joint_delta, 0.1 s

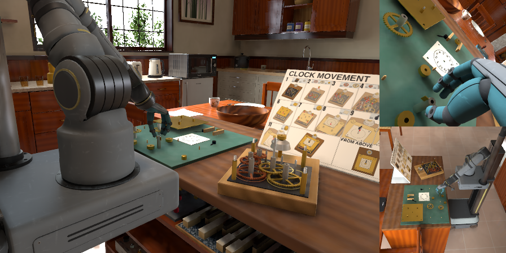R joints -106 37 -61 129 -3 7 61, 377 245 64, 4 0 -100, 100 -2 4, 21, tips 13 23 104, 20 56 105, 6 56 105. Torso joints 590. Base. Camera -146 -468 323, 66 71 -26, 74 -68 1

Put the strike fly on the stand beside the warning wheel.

R527525532496510477506501t500500500i500500500m500500500 B500500500
